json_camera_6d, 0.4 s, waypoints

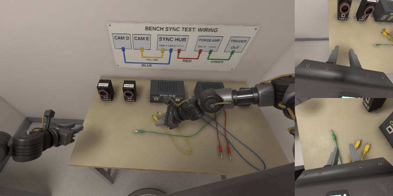R 57 118 737, -63 34 69, 25 -76 61, 32. L -316 129 638, 22 -8 97, 95 25 -20, 32. Base. Camera 727, 0 -63 -78
{"right": {"position": [0.057, 0.118, 0.737], "rotation": [-0.732, -0.557, -0.392, 0.251, -0.756, 0.605], "gripper": 0.032}, "left": {"position": [-0.316, 0.129, 0.638], "rotation": [0.228, -0.965, -0.127, 0.948, 0.250, -0.197], "gripper": 0.032}, "base": [0.000, 0.000, 0.000]}

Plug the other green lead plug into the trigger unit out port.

{"right": {"position": [-0.018, 0.145, 0.737], "rotation": [-0.756, -0.397, -0.520, -0.025, -0.777, 0.629], "gripper": 0.032}, "left": {"position": [-0.316, 0.129, 0.638], "rotation": [0.228, -0.965, -0.127, 0.948, 0.250, -0.198], "gripper": 0.032}, "base": [0.000, 0.000, 0.000]}
